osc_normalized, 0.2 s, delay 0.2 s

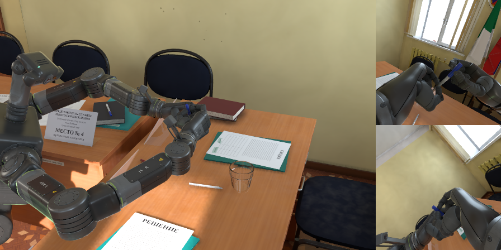R 611 -281 325, 8 100 0, 96 -8 29, 0, tips 19 36 107, 19 56 107, 7 45 63, -10 43 56, -22 41 51. L 637 -288 259, 18 -88 -43, -94 -3 -33, 0, tips 17 -36 106, 19 -52 108, 7 -45 63, -10 -43 56, -22 -42 51. Camera 161 -1347 865, 35 82 -46, 92 -40 -1

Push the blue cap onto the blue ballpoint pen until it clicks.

[-0.005, 0.005, -0.001, -0.074, -0.073, -0.042, 1.00, -0.011, -0.030, 0.014, -0.008, 0.025, 0.013, 0.000, 0.000, 0.000, 0.000, 0.000, 0.000, -0.003, 0.005, -0.011, 0.000, 0.000, 0.000, 0.000, 0.000, 0.000, 0.99, 0.000, 0.000, 0.000, 0.000, 0.000, 0.000, 0.000, 0.000, 0.000, 0.000, 0.000, 0.000, 0.000, 0.000, 0.000]
